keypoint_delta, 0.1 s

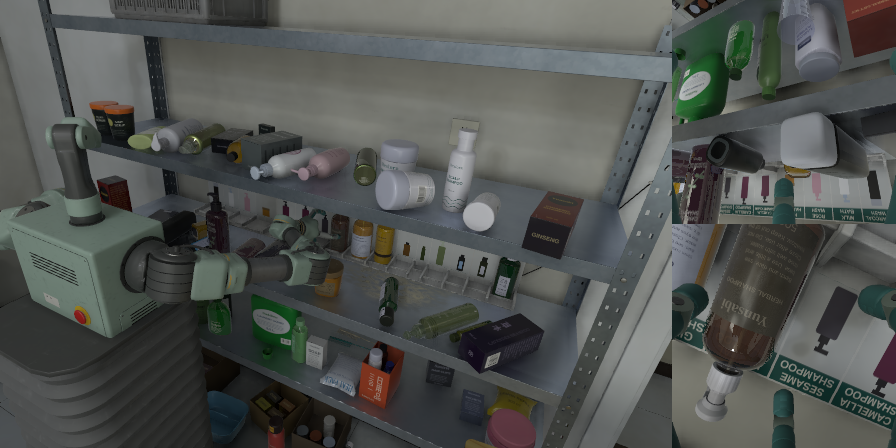R -7 695 1367, 57 37 73, -77 -6 63, 109, tips 0 -63 147, 54 31 146, -54 31 146. L -735 740 1241, 43 85 31, -85 27 45, 142, tips 0 82 147, 71 -41 147, -71 -41 147. Base. Camera 1766, 2 44 90, 100 -5 0

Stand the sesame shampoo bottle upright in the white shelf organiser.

R493471476454561510451534485t500500500i500500500m501501500 L500500500500500501500500501 B500500500
